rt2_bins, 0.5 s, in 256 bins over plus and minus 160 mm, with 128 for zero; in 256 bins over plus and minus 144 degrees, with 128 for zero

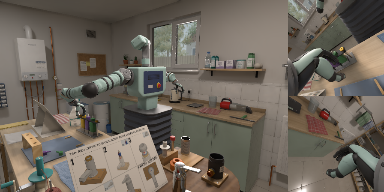R 29 -561 291, 0 0 -100, -72 -69 0, 40, tips 12 13 104, 18 66 105, 3 66 105. L 225 456 214, 0 0 -100, -32 95 0, 39, tips 13 -14 104, 18 -65 106, 4 -65 105. Base. Camera -973 1001 571, 69 -70 -17, -71 -70 -1

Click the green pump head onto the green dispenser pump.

0 128 128 128 128 128 128 127 128 128 128 128 128 128 128 128 128 111 164 105 128 128 161 131 128 128 128 128 128 128 128 128 128 128 128 128
